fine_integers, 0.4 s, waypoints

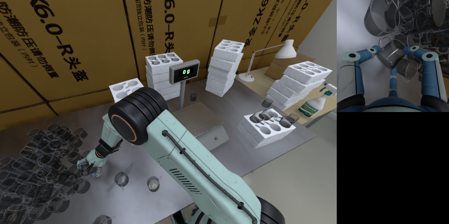R 418 473 830, 6 66 -74, 90 28 33, 59, tips 0 -40 146, 29 17 145, -34 21 146. Base. Head -22 47. Camera 48 180 1505, 63 -26 -73, -38 -93 0
41811,47338,82996,-14497,-22323,-9033,5935,0,-3959,14648,2910,1693,14543,-3358,2131,14623,0,0,0,-3867,8198

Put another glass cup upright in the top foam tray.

41902,43064,83051,-14422,-22424,-9006,4435,0,-3324,14542,2727,1587,14489,-2759,1428,14524,1,-34,0,-3746,8221
